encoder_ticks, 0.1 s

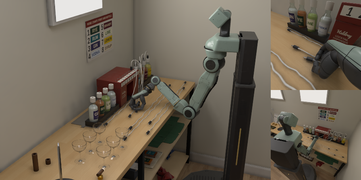R joints 23 14 112 35 -96 -3, 600 -47 -2, -1 44 -90, 100 4 0, 0, tips 23 46 129, 25 66 131, 8 53 86, -13 48 76. Torso joints 516. Base. Camera 155 2368 1125, 17 -91 -37, -98 -19 0
2308,2211,3319,2448,959,2012,0,23,46,129,25,66,131,8,53,86,-13,48,76,516,0,0,2048

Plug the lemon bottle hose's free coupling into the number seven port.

2308,2210,3318,2447,959,2012,0,23,49,127,26,61,128,8,53,82,-13,49,73,516,0,0,2048
